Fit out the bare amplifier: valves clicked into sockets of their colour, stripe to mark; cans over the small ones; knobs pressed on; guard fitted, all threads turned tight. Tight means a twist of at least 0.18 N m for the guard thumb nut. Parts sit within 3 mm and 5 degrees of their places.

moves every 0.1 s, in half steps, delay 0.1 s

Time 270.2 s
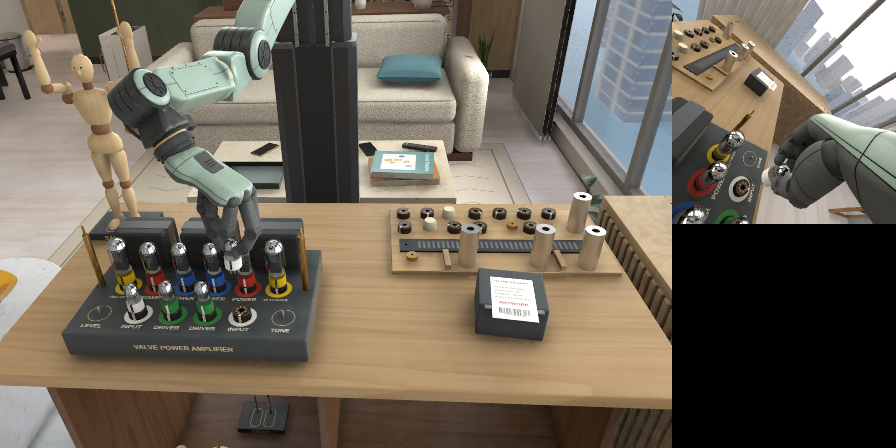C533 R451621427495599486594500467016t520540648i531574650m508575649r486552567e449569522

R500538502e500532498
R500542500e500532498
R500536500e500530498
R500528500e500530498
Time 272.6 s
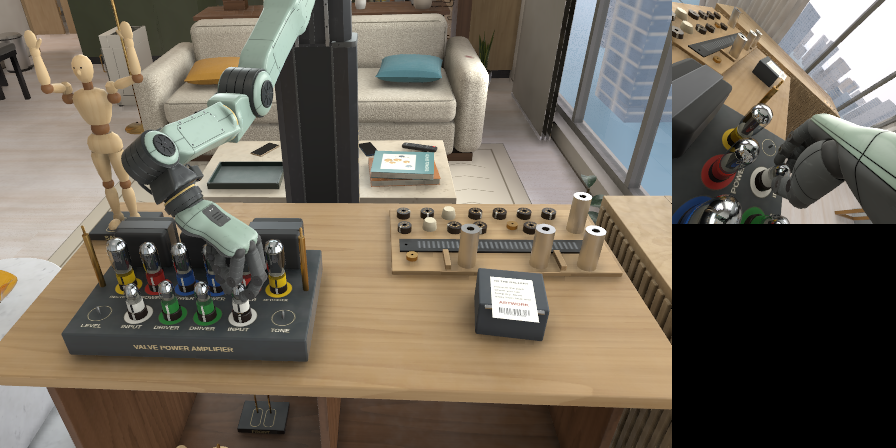C533 R451645428498599486594497467016t519540648i531574650m508575649r486552567e448589523

R500500500
hold
R500504500
R500510498
R500514498
R502518500
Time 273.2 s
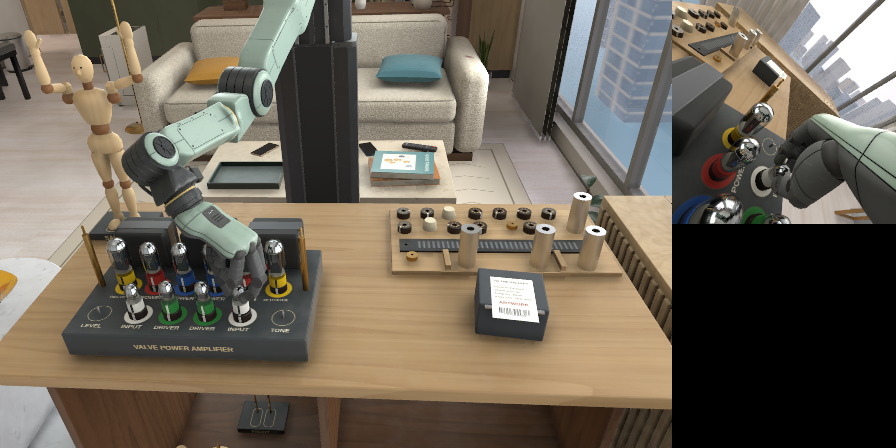C533 R451646428498599486594497467016t519540648i531574650m508574649r486552567e448588522

R500524502
R500530500
R500534500
R502538500t505537483i497482493m499483492
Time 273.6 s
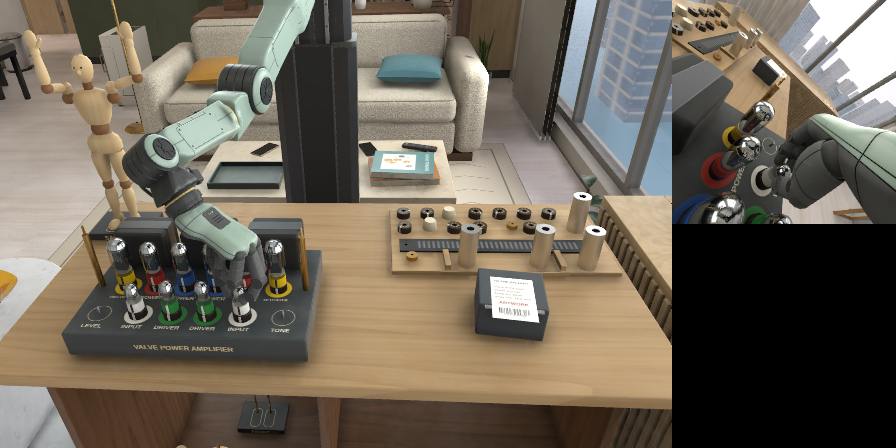C533 R451646427498599485594497467016t519539648i531574649m508574649r486552567e448588522

R502540500
R502542500
R502542500
hold
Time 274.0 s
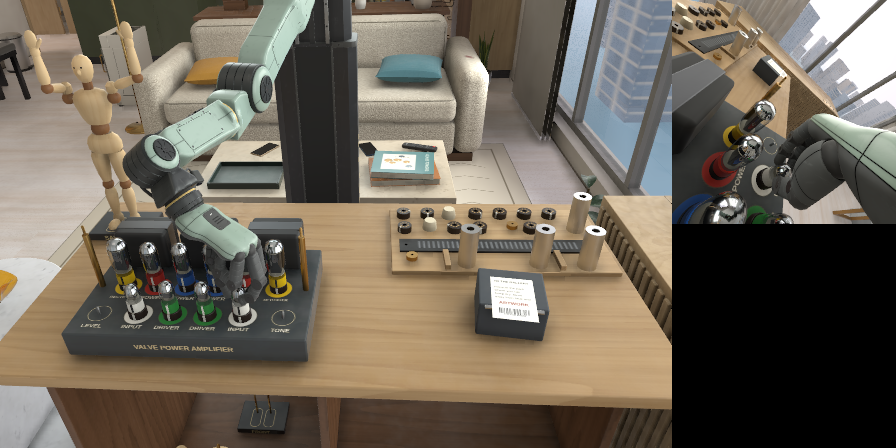C533 R451647428498599484594497467015t519540647i531574649m507574649r486552567e448587522

R502530500
R502514500
R502502500
R502494500
